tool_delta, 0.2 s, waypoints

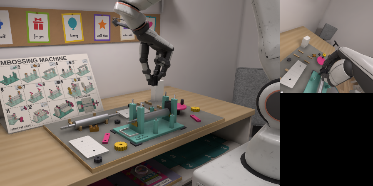R 56 203 990, 0 100 2, 81 -1 58, 18, tips 21 47 177, 34 85 178, 10 86 177, -15 61 79, -31 60 72. Base. Camera 415, 0 27 96, 100 -2 0

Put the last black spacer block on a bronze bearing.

R475452502501499498485t503519494i499490497m499491496r500501500l501500500 B500500500
